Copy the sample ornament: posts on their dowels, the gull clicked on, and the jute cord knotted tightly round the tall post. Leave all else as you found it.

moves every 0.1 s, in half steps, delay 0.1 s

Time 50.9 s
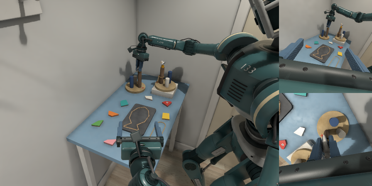C535 R500630509487598488433500574018e581589506 L501604355495506600600504505110e571630283

hold
hold
R500518500 L497488503499496496486
R500510500 L495470503496490491460
R502502500 L493450502493484486460
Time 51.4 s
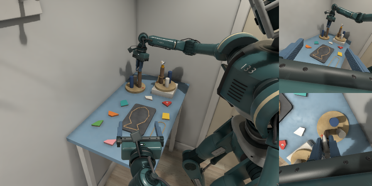C535 R500631509487598488433500574018e581589506 L501603355493507600600503506108e571630283

R502496500500500500521 L494436500492480483460
R502494499 L496426499490478481460
R500494498 L496422499491476479460
L494422499493474478460
R500498500 L494422499493474478461e465438468
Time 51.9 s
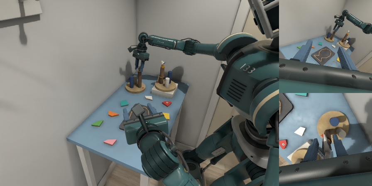C535 R500630509487598488433500574039e581588506 L500586355477517596596488525063e566619273

R501484502 L497422497491474477500e459432475
R503464503 L498426500491474477500
R505442505 L506438510491476477500
R503430503500500502492 L513454522491476477500
R484438481495498503500 L523474539491474477500
